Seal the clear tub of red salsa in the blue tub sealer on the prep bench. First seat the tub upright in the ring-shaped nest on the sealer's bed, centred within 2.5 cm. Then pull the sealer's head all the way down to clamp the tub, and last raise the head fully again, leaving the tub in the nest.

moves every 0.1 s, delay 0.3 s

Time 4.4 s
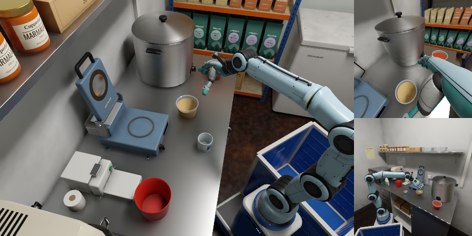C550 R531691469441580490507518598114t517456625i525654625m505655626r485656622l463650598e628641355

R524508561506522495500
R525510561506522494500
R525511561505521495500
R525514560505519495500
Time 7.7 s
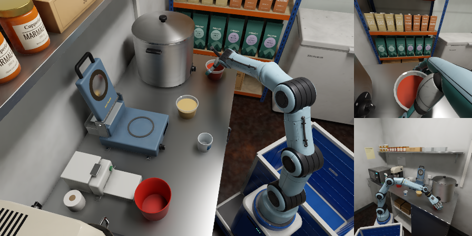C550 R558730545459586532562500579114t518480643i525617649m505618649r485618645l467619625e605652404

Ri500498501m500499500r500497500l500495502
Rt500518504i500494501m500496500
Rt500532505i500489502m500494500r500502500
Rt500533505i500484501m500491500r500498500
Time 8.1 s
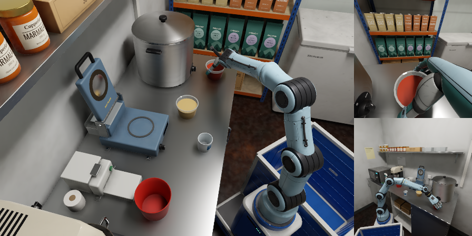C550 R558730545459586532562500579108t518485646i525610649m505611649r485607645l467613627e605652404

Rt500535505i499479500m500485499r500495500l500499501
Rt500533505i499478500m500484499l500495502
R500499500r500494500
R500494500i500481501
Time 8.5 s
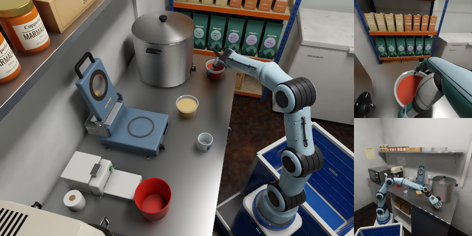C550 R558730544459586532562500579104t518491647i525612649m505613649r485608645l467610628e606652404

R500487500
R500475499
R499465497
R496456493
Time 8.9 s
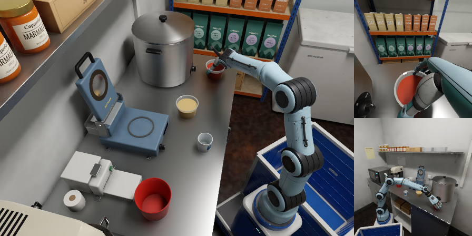C550 R558730544459586531562501579106t518488647i525610649m504612649r485607645l467605630e606652404

R492451488500499500500
R485449479500497500500
R479452470500495500500t499536505m501485499r501495500
R473462461500492500500
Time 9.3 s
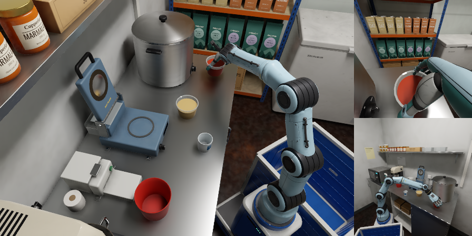C550 R558718543459586532562500579106t518488647i525610649m504612649r485607645l467605630e607649400

R469473456500490500500
R466483452500488500500
R464492450499487500500
R464497448499487500500
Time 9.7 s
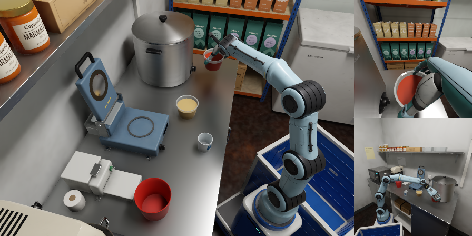C550 R550703533457585530557500582106t518488647i525610649m505612649r485607645l467605630e609646390

R464499448499487500500
R464498448500487500500
R464499449499487500500
R463499449499487500500
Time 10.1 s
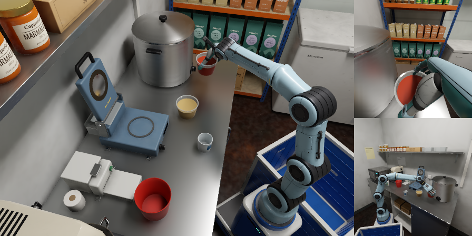C550 R538700515454586523544500590106t518488647i525610649m505612649r485607645l467605630e612643379

R463500450499487500500t499535505i499481500
R462500450499487500500
R461500451499487501500
R460501451499486501500
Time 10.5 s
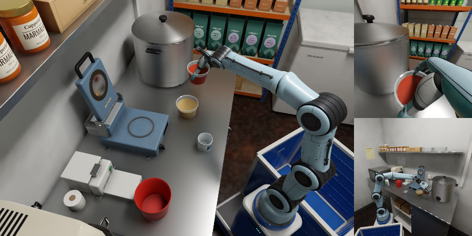C550 R525700497451586516530499595106t518488647i525610649m505612649r485607645l467605630e615643372

R459501452500486501500
R458502453500487500500
R458502453499487500500t500534505
R457503454499487500500
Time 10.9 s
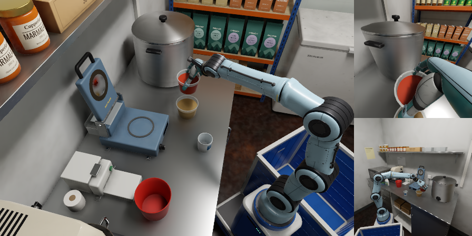C550 R512701479449586508515500599106t517488647i525610649m505612649r485607645l467605630e617642368

R456503455499487500500
R454504456499487500500
R453504457499487501500
R452505459500488501500
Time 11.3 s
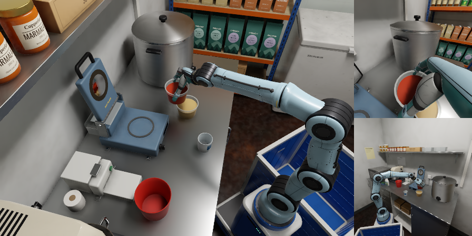C550 R497702463449586500500500600106t517488647i525610649m505612649r485607645l467605630e616642367

R452505460500489501500
R454505463500492500500
R458505467499494500500
R463505473
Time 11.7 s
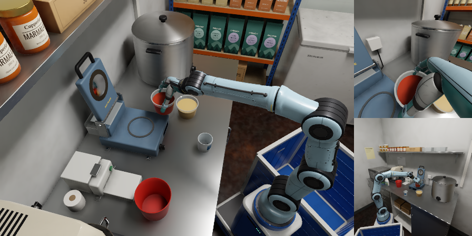C550 R484703449449586494487500599106t517488647i525610649m505612649r485607645l467605630e613643368

R469504478
R477502483500499501500e485499503
R483501488t501533505i499481501m500485499
R491501493
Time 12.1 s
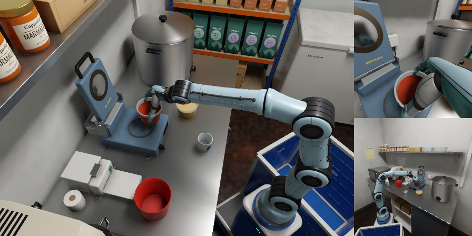C550 R467705436450586490480500598106t517488647i525610649m505612649r485607645l467605630e604644370

hold
hold
hold
R497504501
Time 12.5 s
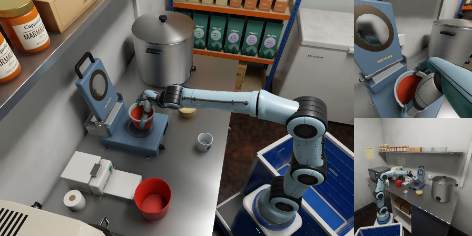C550 R462706432450586489479500598106t518488647i525610649m505612649r485607645l467605630e601644370

R493511502
R491517502
R492519501
R496517500
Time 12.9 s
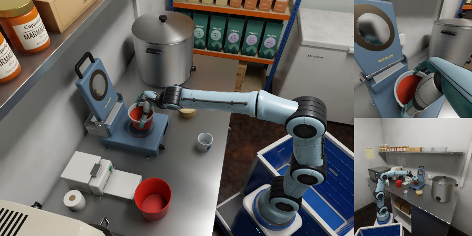C550 R461708432450586489479500598106t518488647i525610649m504612649r485607645l467605630e600644371

R498515500
Rt499532505i500480501
R500504500
hold
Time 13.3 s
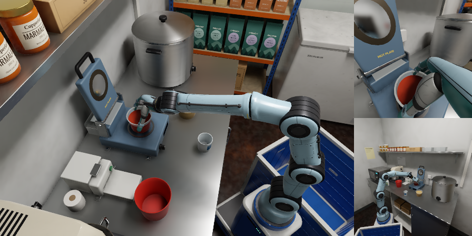C550 R458714432450586489479500598106t518488647i525610649m504612649r485607645l467605630e597645372

hold
Rt498524505i499485501m500489500r501496500
R500501500t499508502i500495501m500496500r500499500
Rt500501500i500501500m500501500r500501500
R500500500t500501500l500501500
Rm500501500r500501500l500502499
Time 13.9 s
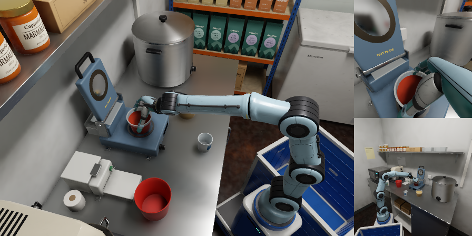C550 R458715432450586489479500598108t519486646i525610649m505612649r485607645l467605630e597645372

R500498500t499499499i500500501m500501500r500501500
Rt499497498i500502500m500503500r500503500l500504499
R500498500t499493496i500507500m500509500r500509500l499511496
R500498500t499490494i500508500m500515497r500514500l499517493
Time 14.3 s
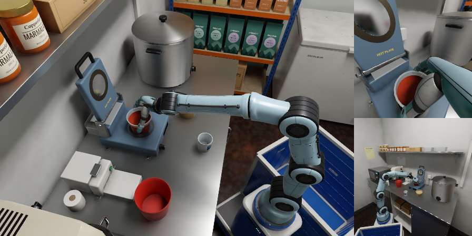C550 R458715432450586489479500598110t519486646i525613649m505614649r485608645l468604631e597645372

R500497500t499489493i500519494m500516495r500517497l500515493
R501492500t500490494i500515493m500513494r501515495l500516491
R501487500t498494497r500512495l501511494
R500479500t500499499r500509496
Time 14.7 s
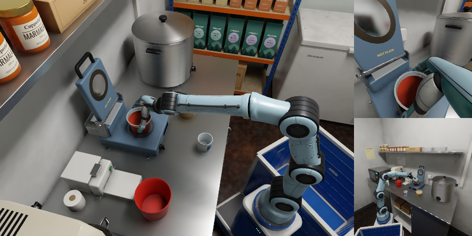C550 R458714432450586489479500598114t518476640i525624648m504628647r485622644l467618625e597645372

R500474500l500505497
R500475500t501503501l499506496
R500480500t501502502
R500489500t501502502l499503498
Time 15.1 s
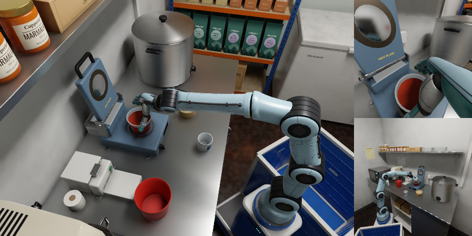C550 R458708432449586489479500598114t517471637i525635642m504635643r485635639l468628619e598645372

Rt501503502
hold
Rt500502501
hold
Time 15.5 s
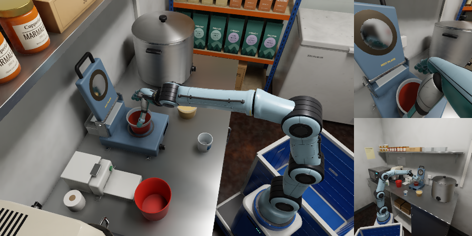C550 R458703432450586489479500598114t518474640i525635642m504635643r485636638l467633615e599644371

R500499500t499501501i500499501m500498501r500498501l500498501
R499494500501498500500t500504502i500495503m500494503r500495503l500495504
R499488500503496500500t500508504i500492505m500491505r500491505l500492505
R498481500506494500500t500511506i500489506m500489505r500489505l500491506
R497474499509491501500t500509505i500489504m500489503r500489504l500491506
R495467499511489501500t500509503i500488502m500489501r500490502l500492505
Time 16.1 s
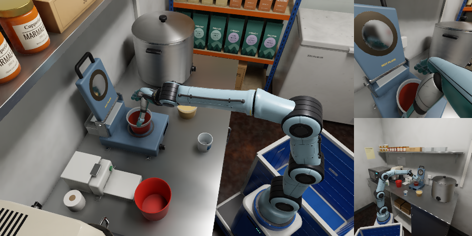C550 R458702432450586489477499597114t518480642i525631645m504630646r485631641l467628619e599644371

R494461499513487501500t500509502i500490501m500490501r500490501l501493504
R492456500514485501500t500510501i500491500m500490500r500490500l501493503
R491454500515484501500t500505500i500491500m500490500r500490500l500493503
R490454501516484501500t500506500i500490500m500489500r500490500l500492503
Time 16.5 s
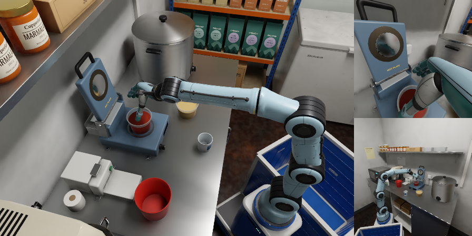C550 R457691432450586494466487593107t518492648i525616649m505616649r485618645l467617625e601643371

R489454501516484502500t500507500i500489500m500489500r500489500l500493503
R487454501516484502500t500510500i500489500m500489500r500489500l500492502
R485455501515484502500t500511500i500489500m500489500r500489500l500491501
R483456501515484502500t500510500i500495500m500495500r500495500l500489500
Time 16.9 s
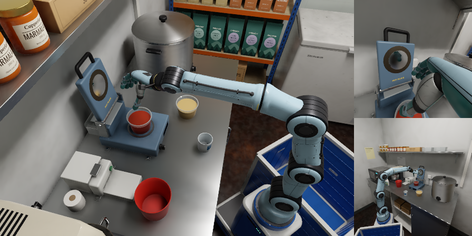C550 R453675432450587500449470581086t518500648i525604649m505603649r485605645l467608629e602643371

R481458502515484502500t500510500i500495500m500495500r500495500l500495500
R479458503516484502500t500510500i500496500r500496500l500497500
R476460504516484501500t500504500i500495500m500497500l500498500
R473463505515483502500t500499500i500499500m500499500r500499500l500500499
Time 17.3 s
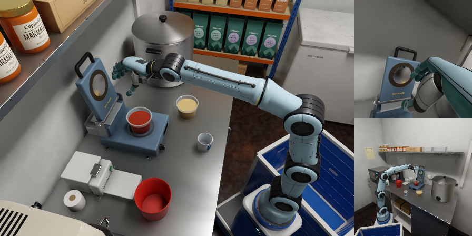C550 R448662433448585505437458565065t518511648i525595649m505594649r485595645l467597630e600643372

R470465506515483502500t500501500l500498500
R466470507514484502500t500504500i500499500m500499500l500499500
R464473507514486502500t501514498i500493499m500497499
R463480507510489502500t500502500i499500500m501500500
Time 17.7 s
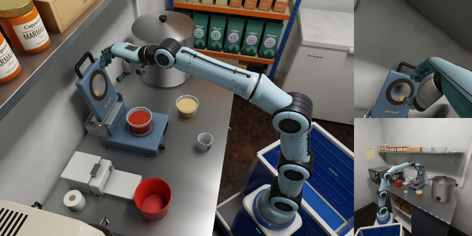C550 R438647435445583511426446539057t518516648i525591649m505591649r485592645l467595630e590645377

R465485507507493501500i500502500m500501500
R471490506
R478495505501499501500
R488497503
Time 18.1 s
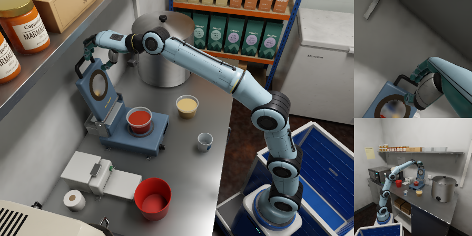C550 R426638437442580515422441521050t518523648i525590649m505590649r485592645l467594630e575651384

hold
hold
hold
hold
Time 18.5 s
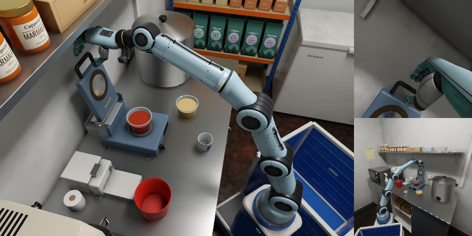C550 R420637438442580515422440519053t518521648i525591649m505591649r485592645l467594630e568655387

R493505502t500504500i500497500m500497500r500496500l500497500
R487510503t500506500i500495500m500495500r500495500l500496500
R480516505r500494500l500496500
R479517505t500505500i500495500m500496500r500494500l500495500
R482514504t500505500i500496500m500496500r500494500l500495500
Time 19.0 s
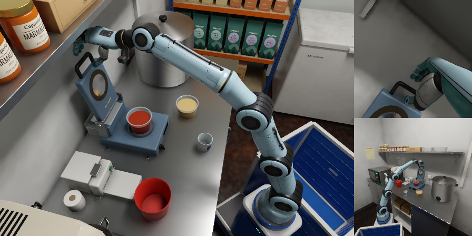C550 R419637439442580515423440519050t518522648i525590649m505590649r485590645l467593630e567656388

R485512503i500496500m500496500r500494500l500495500
R492506502t500505499i500496500m500496500r500494500l500495500
Rt500505499i500496500m500496500r500494500l500495500
R499501500t500504500i500496500m500496500r500494500l500495500
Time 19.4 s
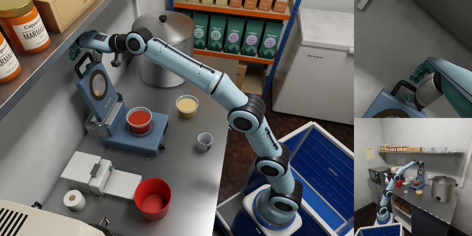C550 R413643440442580515422440519039t518528648i525584649m505585649r485584645l467587630e562659389

Rt500503500i500496500m500496500r500494500l500495500
Rt500503500i500496500m500496500r500494500l500494500
R499500500t500504500i500495500m500496500r500494500l500494500
Ri500495500m500496500r500494500l501494500
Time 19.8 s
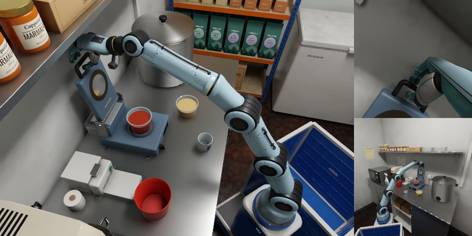C550 R411644440442580515423440519028t518533648i525579649m505580649r485576645l467581630e560660390

R501500500t500503500i500495500m500496500r500494500l501494500
R507499498t499504500i500495500m500496500r500494500l500494500
R515497496t499504500i500495500m500496500r500494499l500495500
R525496493t500504500i500495500m500495500r500498499l500495500
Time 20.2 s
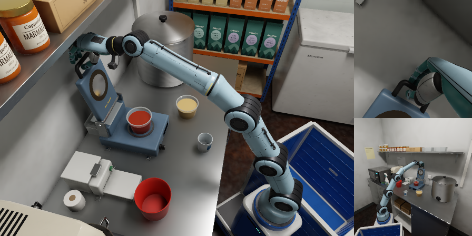C550 R410644440442580515423440519018t518537648i525573649m505574649r485568645l467573630e560660390

R535496491t500504500i500495500m500495500l500495500
R546498488t500499500i500495500m500495500
R554502487t500499500i500499500m500495500l500499500
R558507485m500495500
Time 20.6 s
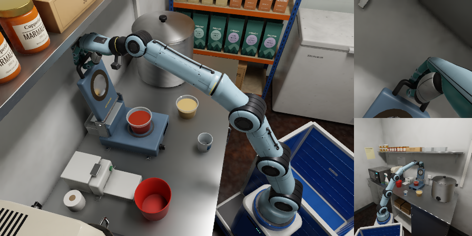C550 R416644439441580515423440519009t518541648i525567649m505569649r484567646l467567630e568655387

R559512485t500503500i500498500m500500499l500499500
R558517484t501510497i500494498m500499499r501497499
R557521485t502518494i499489496m500498498r501497499
R555526486t502523492i499488495m500495498r501496499l501497499
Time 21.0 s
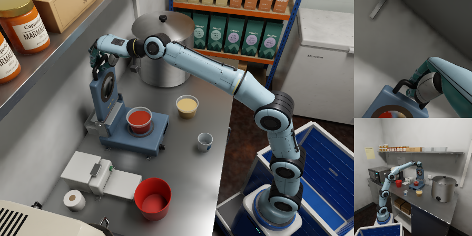C550 R431644435441579515423439519007t518540648i525565649m505564649r485566645l467565630e584647381

R553529486i499491496
R551533487499500500500
R548537488i499493497m500499500
R545541489r500498499
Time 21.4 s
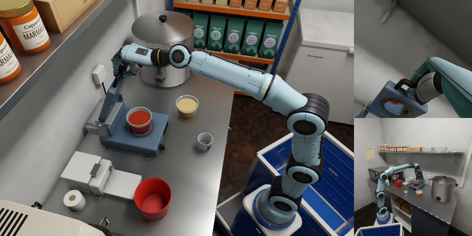C550 R453652430441579516423439519000t518544647i525561648m505561647r486564645l467565631e610642369

R542544489l501496499
R539546490t501519493i500494498e531506481
R535549491e527509483
R531552493l501495498e522513485
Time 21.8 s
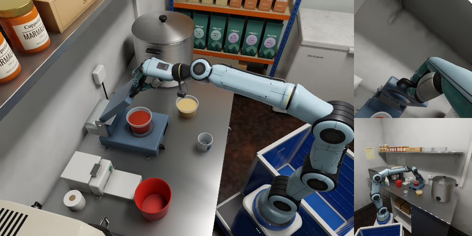C550 R470665426440579516424438518000t518545647i524560648m505560647r486562644l467566631e625643361

R527554493499500500500e518518488
R522554495
R518553496
R512547497l502495499
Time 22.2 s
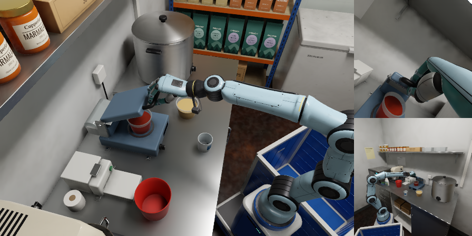C550 R481683423440579516423438518000t518545647i524559648m505560647r486562644l467566631e633648356

R508540498i500495498
R505530499
R504522499t501517494l501494498
R502516499r500499499
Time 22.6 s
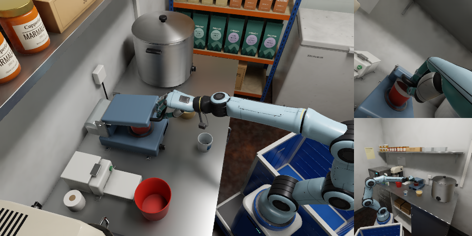C550 R486702422440578516424438518000t518545647i524559648m505560647r486562644l467566631e635656354

R502511500
R501507500
R501505500t501516494i499492497m500498499
hold
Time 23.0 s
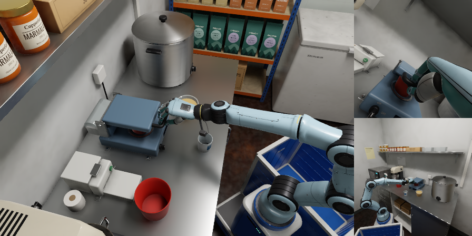C550 R487710421440579516423438518000t518547647i525560648m505560647r486562644l467567631e635660354

Ri499491497
Rl501492497
R501503500i499490497
R501496500
R500487500
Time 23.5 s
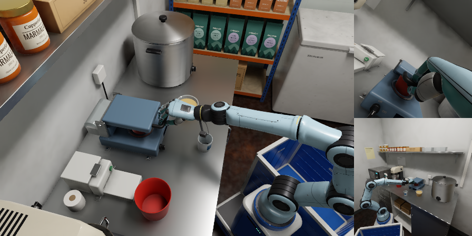C550 R487710421440579516423438517000t518548647i525561649m505559646r485562644l467568631e635660354

R499474501t501515495i499488495
R497459501i499489496l502493498
R494445502t501517494i499491496
R489438503
R483434505
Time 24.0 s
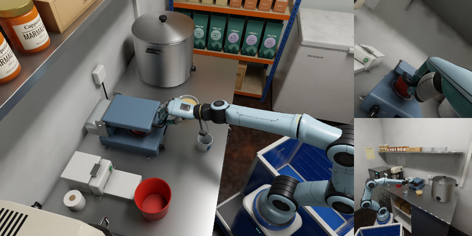C550 R487706421441579515423439518000t518546647i525560649m505558646r486561643l467567630e635656354

R477433506i500492497
R472434508l501494498
R468437509r500501500
R463441510500501500500
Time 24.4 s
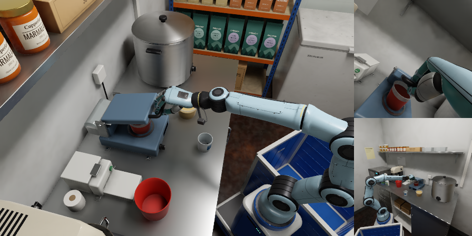C550 R483687423441579515423439518000t517546647i524559648m505558646r486561643l467567630e632647357

R460446511
R455450512
R452454513
R448458514l502494498
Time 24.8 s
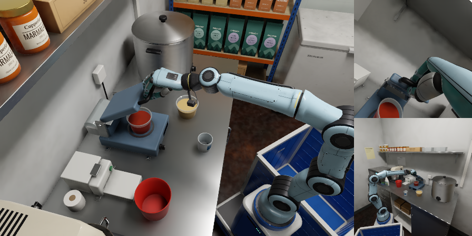C550 R471667425442580514422440518000t517546647i525560649m505558646r486562643l466567630e622641363

R446463514
R444468515
R442473515
R439479516
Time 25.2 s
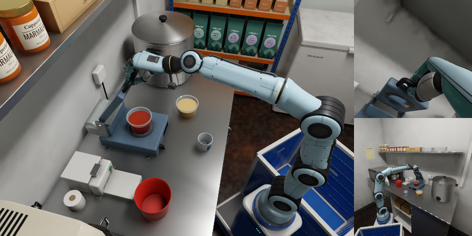C550 R456654429442580514422440518000t517546647i525560649m505558646r486562643l466566630e610641369

R439484516
R442490515500501501500
R447494514
R455497511
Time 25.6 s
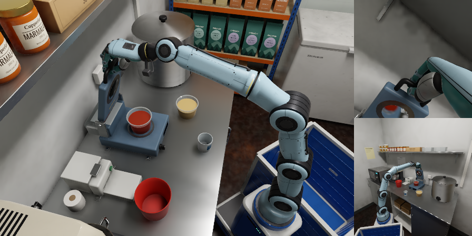C550 R433645435442580515422440518000t517545648i525560649m505558646r485563643l467566630e583648381

R464499509
R474499506
R482499505t503521493i499493497m501499500
R490498502
